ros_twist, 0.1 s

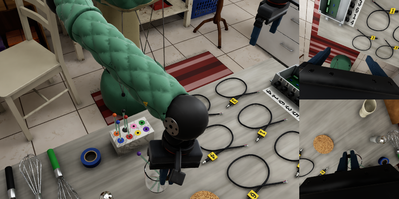R 1019 -619 143, 2 -19 -98, -52 -84 15, 10. L 852 -18 213, 0 0 -100, 0 -100 0, 110. Camera 1212 -828 739, -52 42 -74, 63 78 0

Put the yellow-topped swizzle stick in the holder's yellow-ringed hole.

right_twist: {linear: {x: -0.002, y: 0.014, z: 0.219}, angular: {x: -0.07, y: -0.62, z: 0.01}}
right_gripper: {position: 0.000}
left_twist: {linear: {x: -0.007, y: 0.009, z: 0.007}, angular: {x: 0.00, y: 0.00, z: 0.01}}
left_gripper: {position: 0.110}
